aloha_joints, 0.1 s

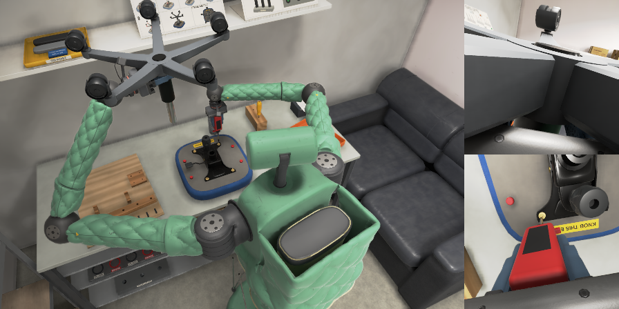R joints 85 42 -88 99 -94 89 -116, 812 -171 1024, 0 0 -100, 12 99 0, 42. L joints 81 54 -32 121 142 -44 -18, 530 146 1633, -4 -100 7, -100 4 0, 49. Torso joints 731. Base. Camera -407 455 2251, 58 -34 -74, -53 -85 -3
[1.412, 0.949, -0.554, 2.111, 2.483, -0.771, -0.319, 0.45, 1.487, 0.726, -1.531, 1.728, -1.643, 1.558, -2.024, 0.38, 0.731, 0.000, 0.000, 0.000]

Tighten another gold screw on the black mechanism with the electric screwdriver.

[1.422, 0.947, -0.558, 2.106, 2.481, -0.774, -0.314, 0.36, 1.486, 0.726, -1.531, 1.728, -1.644, 1.557, -2.024, 0.29, 0.732, 0.000, 0.000, 0.000]
